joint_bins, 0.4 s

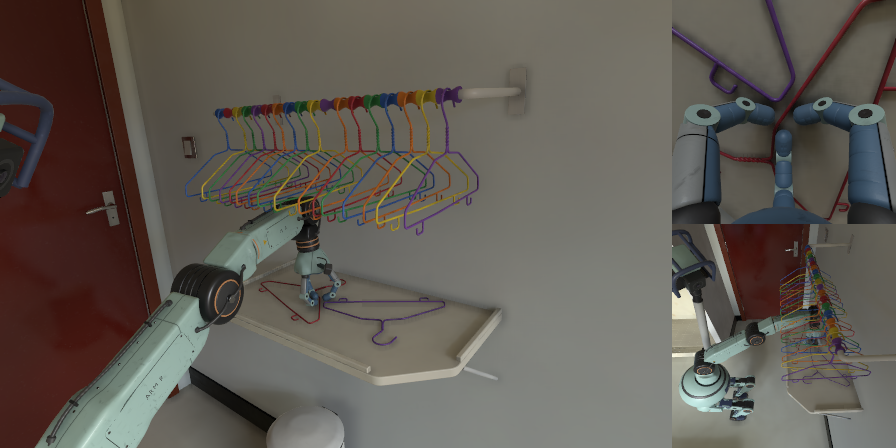R joints -11 43 27 -8 94 -119, 662 88 0, 5 -8 -100, -62 78 -9, 21, tips 0 -19 133, 17 9 133, -16 9 132. Torso joints 22. Base. Camera -84 -583 490, 75 60 -27, 61 -79 -7

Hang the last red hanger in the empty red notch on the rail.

129 129 127 131 129 127 35 128 131 128 126 127 128 130 127 128 128 128 128 128
